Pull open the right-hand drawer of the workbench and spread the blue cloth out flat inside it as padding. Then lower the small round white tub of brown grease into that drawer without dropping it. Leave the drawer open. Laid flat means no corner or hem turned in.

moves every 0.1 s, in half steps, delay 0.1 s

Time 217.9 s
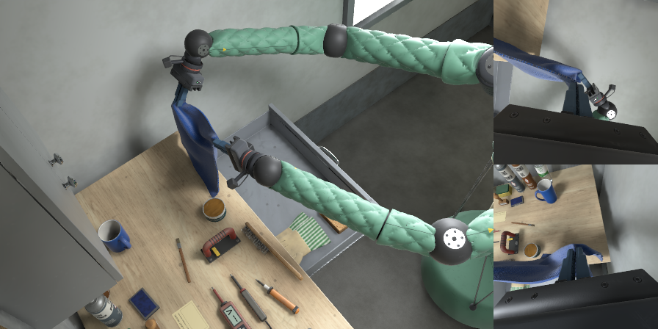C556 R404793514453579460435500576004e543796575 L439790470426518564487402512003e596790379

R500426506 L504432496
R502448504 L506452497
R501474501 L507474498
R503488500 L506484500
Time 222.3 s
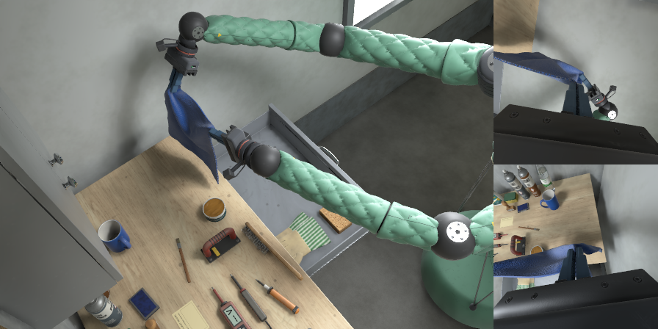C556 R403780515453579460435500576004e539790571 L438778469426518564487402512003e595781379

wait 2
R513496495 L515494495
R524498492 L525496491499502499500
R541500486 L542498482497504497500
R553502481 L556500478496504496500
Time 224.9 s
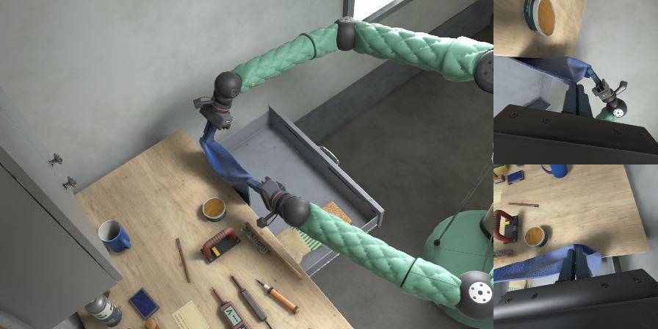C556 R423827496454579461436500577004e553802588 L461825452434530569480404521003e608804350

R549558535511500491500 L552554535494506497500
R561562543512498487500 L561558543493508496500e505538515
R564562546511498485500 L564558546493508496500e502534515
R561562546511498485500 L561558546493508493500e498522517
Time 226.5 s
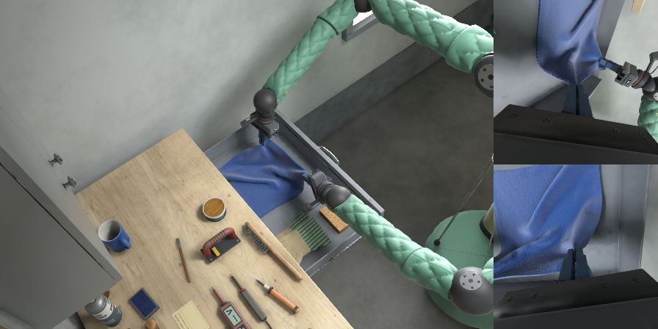C556 R470883531488599489431500573004e570777608 L508878488455550574475413543003e607809354

R544538532510498490500 L546538532494504497500e511562524
R529524522505500494500 L532524519496502499500
R516508509 L519510509499502499500
hold
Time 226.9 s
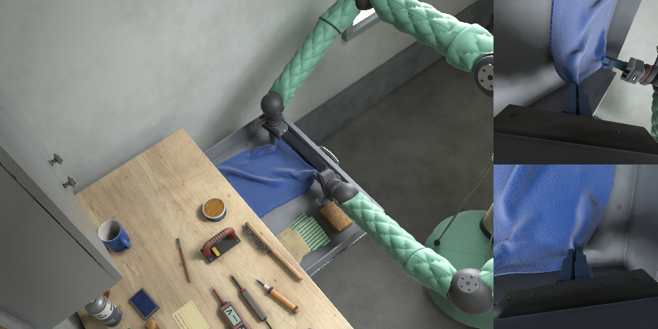C556 R478891537494600495431500572004e571775609 L516886494458553574475415546003e609817355

R503496500
R503496500500498500500
R503496500
hold
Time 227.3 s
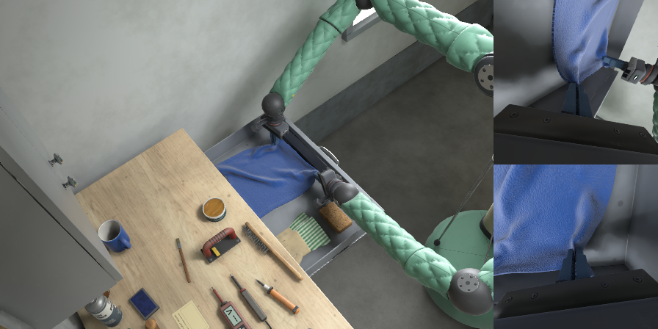C556 R479891537495600495431500572004e571775609 L516887494459553574474415546003e609817356

L507496501
hold
R501496499
hold
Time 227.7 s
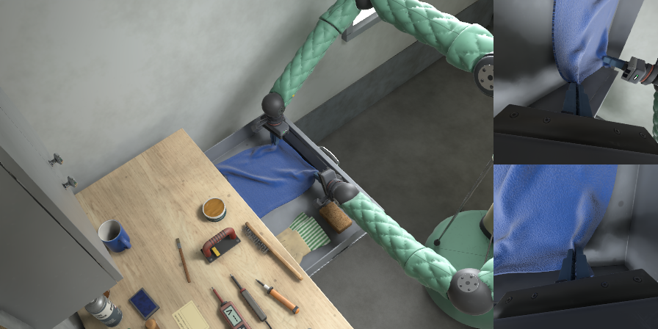C556 R479891537495600495430500572004e571775609 L516887494459553574474415546003e609817356

R501496499
hold
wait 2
R500496503 L503496503
R497496506 L500496506
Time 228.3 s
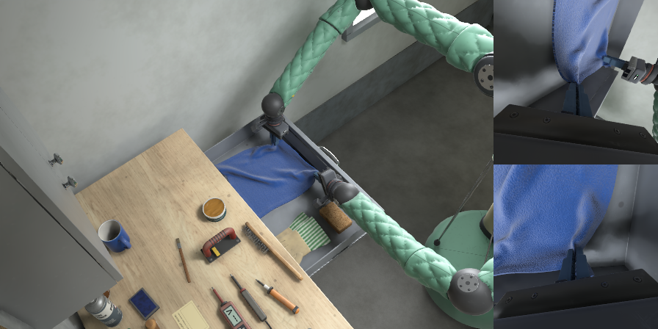C556 R478891537495600495430500572004e571776609 L516887494459553574474415546003e609817356

R495496509 L498496511
R493496513 L496496513
R492496514 L496496513
R493494513500500500526 L496496510499498501524
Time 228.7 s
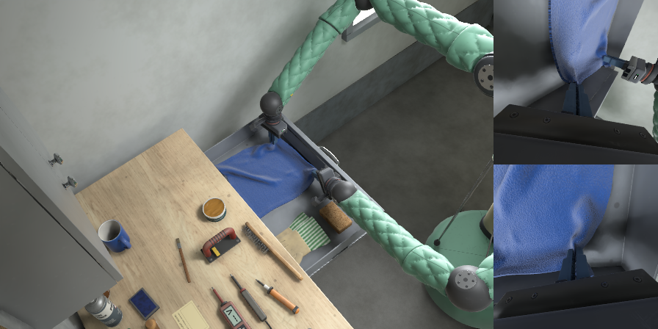C556 R476891540495600495430500572004e571776609 L514887497459553574474415546003e608817358

R499494507 L500494508
R500494503
R501486501 L507490496500500500500
R500472500 L511484488
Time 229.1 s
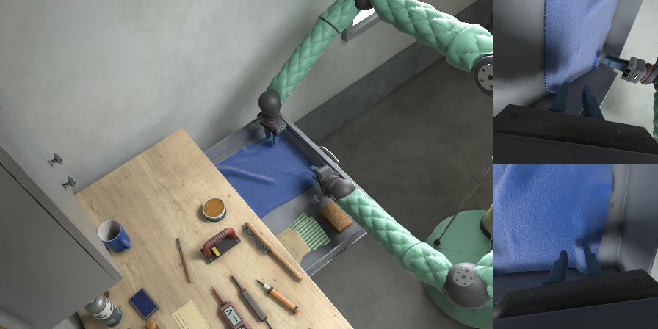C556 R476891541495600495430500572030e571775609 L514886498459553574474415547027e608817359

R497448497 L517472472
R494430492 L523460461
R489424482497500506500 L521440451496498504500e507466457
R481432471490502510500 L520424453493498507500e507462457
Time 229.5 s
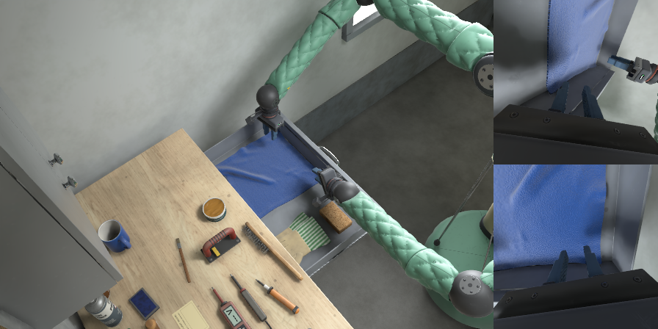C556 R474879539494600494430500572030e572770610 L516879490458553573475415547027e610813350

R469452454484502518500 L517410453492496512500e510466457
R458470442480502522500 L514408453491496513500e514468456
R452478434475502526500 L515410443489496515500e517460450
R451480430473502529500 L516414430486496515500
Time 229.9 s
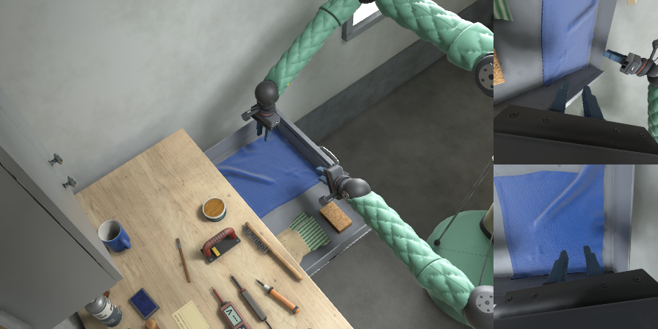C556 R467872529482597483431500573030e572770610 L519863481452554569480417552027e613808341

R452480431473502529500 L520424420488496513500
R452476431473502529500 L525428414489496515500e535462437
R457476438475502526500 L528434411489496515500e540460433
R461480445478502523500 L532434410488496516500e543462436
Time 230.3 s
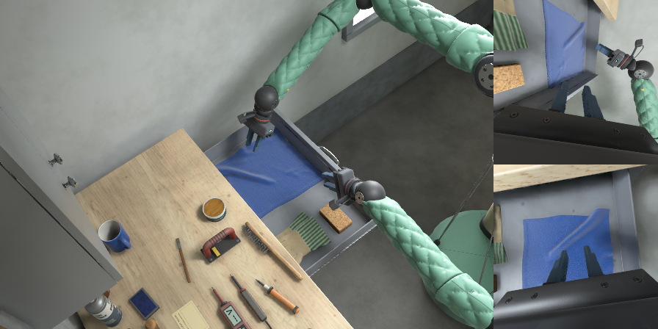C556 R455868514461585464432500574030e570776608 L523846462443554562488420559027e623799323

R475486463485502516500 L538440410488496516500e549468436
R487490479492502509500 L541444409488496516500e554464433
R497492492497500506500 L542444408489494515500e556466437
L542442408489494515500e559466440
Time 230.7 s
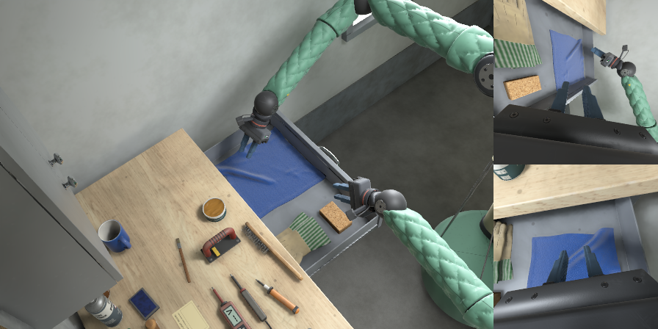C556 R451866508454579459433500574030e569780607 L531834443435552555494425565027e636793307

R504496501 L542448414488496513500e559464443
L537452419488496513500e555464450
L529464440492498509500
L520472458495498506500
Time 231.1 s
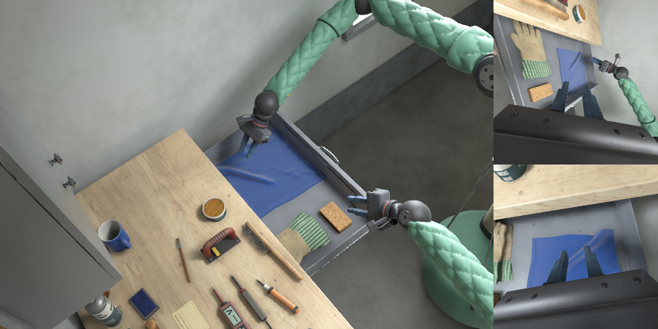C556 R451866508454579459433500574030e569780607 L538825426429550549499429571027e649786296

L512486481
hold
hold
hold
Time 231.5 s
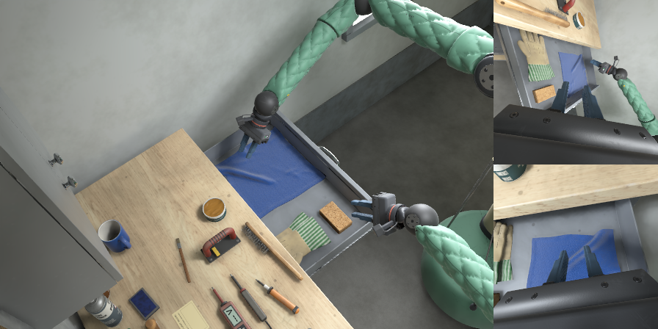C556 R451867509454579459433500574030e569780607 L539824424428550548499430572027e651786294

hold
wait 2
R504496501 L501498501
hold
hold
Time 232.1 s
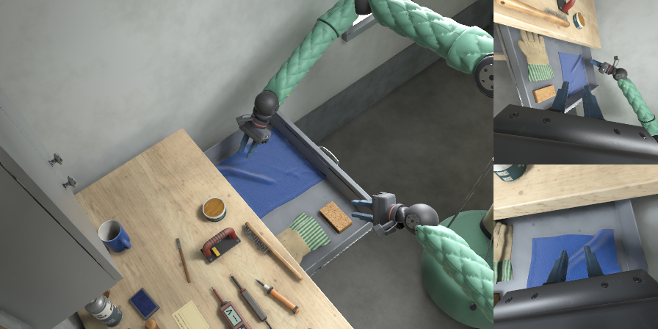C556 R451866509454579459433500574030e569780607 L539824424428550548499430572027e651786295

hold
R503508491500500500540
R499524480500502500540
R496552466500502500540
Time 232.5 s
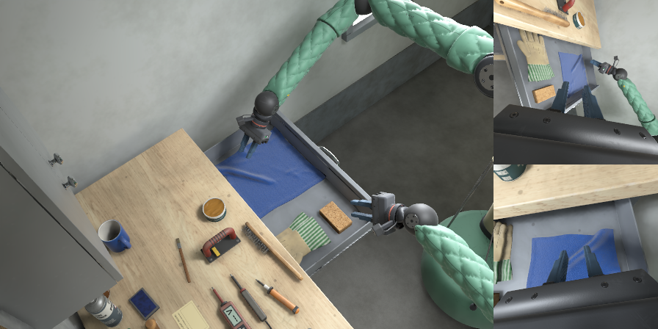C556 R451867508454579459433500574034e569781607 L539824424428550548499430572027e651786295

R490572455500502500540 L503498500
R490588447500504500530
R490586447e475612447
R493576452501504501500e475594447
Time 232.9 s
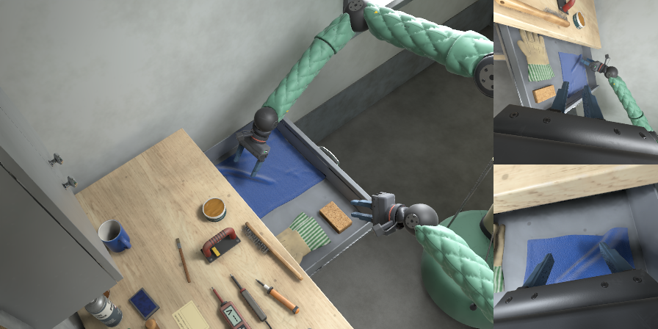C556 R448884498454579460435500576101e564802599 L539824424428550548499430572027e651786295

R493558463e483578454
R498542476
R497530486
R495520490
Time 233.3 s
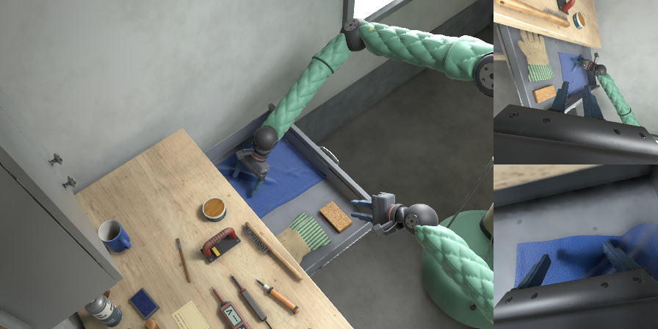C556 R447896492453579461435500576101e562812594 L539824424428550548499430572027e651786295

R494514489
R489506482
R484498474
R479494467
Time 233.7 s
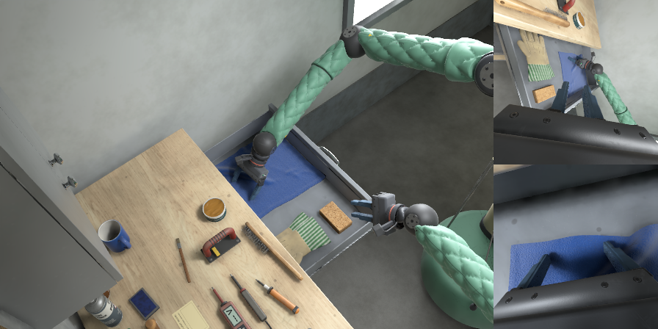C556 R445899488453579461435500576100e561817590 L539824424428550548499430572027e651786295

R479490470
R491476478
R507458493
R524436506
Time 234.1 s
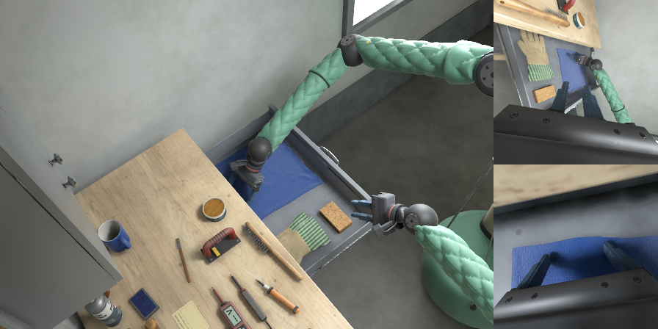C556 R441898483453579461436500576101e559820586 L538824424428550548499430572027e651786295

R539420514
R546412515
R543418513
R533434509
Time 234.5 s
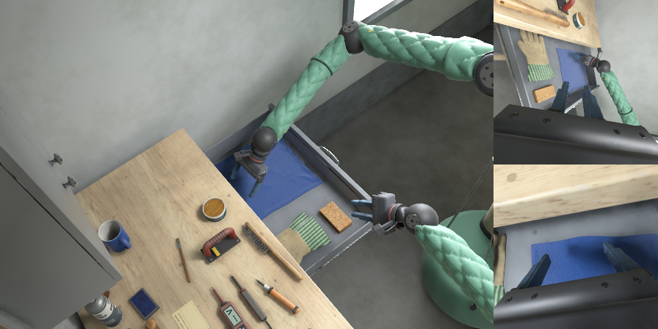C556 R448882486452579461436499577101e562806596 L539824424428550548499430572027e651786295

R523454505
R514478502
hold
hold
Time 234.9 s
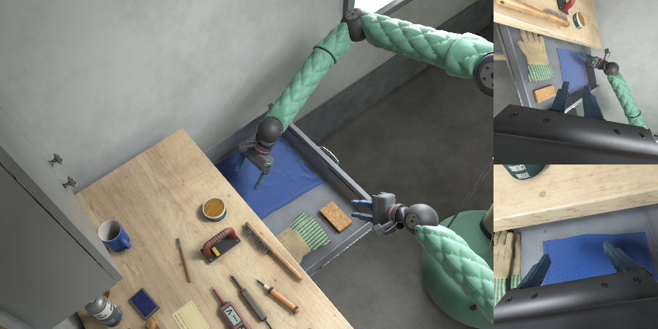C556 R452874486453579461436499577101e563801598 L539824424428550548499430572027e651786295

hold
R503494500
hold
R503488497499502501504
